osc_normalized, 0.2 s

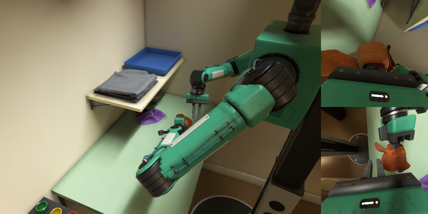R 364 -31 286, -16 30 -94, 95 29 -7, 14. L 431 -15 223, 26 -90 -35, 23 -29 93, 4. Base. Camera 63 836 953, 43 -71 -56, -85 -53 2

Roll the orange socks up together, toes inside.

[-0.003, -0.001, 0.001, -0.001, 0.004, -0.004, 0.75, 0.000, 0.000, 0.000, 0.000, 0.000, 0.000, 0.93, 0.000, 0.000, 0.000]
